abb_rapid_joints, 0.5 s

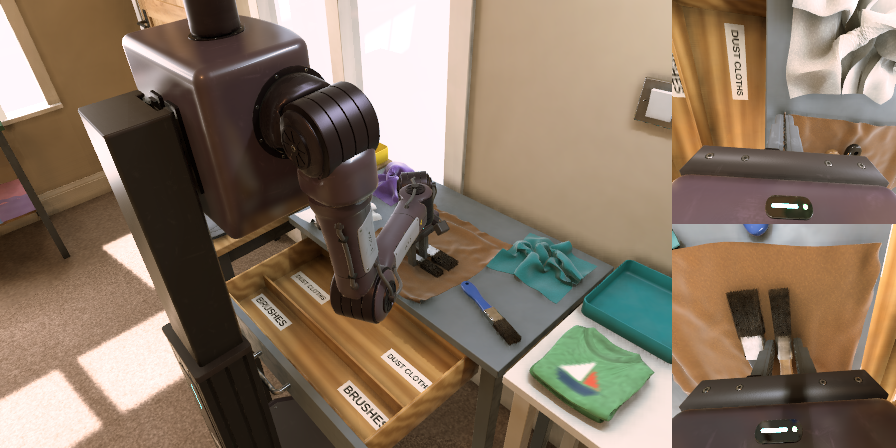R joints 3 1 -27 88 -20 -87 -42, 420 -38 818, 5 0 -100, -100 0 -5, 27. L joints 74 33 -125 109 -49 -32 70, 326 129 821, 10 -1 -99, 99 -1 10, 2. Torso joints 847. Base. Camera -241 -683 1613, 45 67 -59, 78 -61 -10
T_ROB_R: MoveAbsJ [2.7,1.2,-27.1,88.3,-20.4,-87.4,-42.3], vmax, fine, tool0;
T_ROB_R: g_MoveTo 27.1;
T_ROB_L: MoveAbsJ [73.9,32.9,-124.7,109.4,-49.1,-31.9,69.9], vmax, fine, tool0;
T_ROB_L: g_MoveTo 1.8;
Set_torso [847.1];
Set_base [0.0,0.0,0.0];

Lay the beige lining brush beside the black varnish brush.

T_ROB_R: MoveAbsJ [4.7,18.4,-48.3,98.2,-3.8,-74.6,-35.3], vmax, fine, tool0;
T_ROB_L: MoveAbsJ [74.0,32.9,-124.7,109.4,-49.3,-31.8,70.0], vmax, fine, tool0;
T_ROB_L: g_MoveTo 2.8;
Set_torso [846.3];
Set_base [0.1,0.0,0.0];
